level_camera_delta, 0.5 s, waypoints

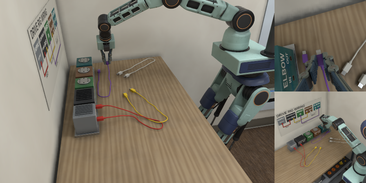R -200 568 1336, -8 90 42, 98 0 20, 15. Base. Camera 649, -2 51 86, 100 3 0

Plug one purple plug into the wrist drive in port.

R523477397499433500485 B500500500
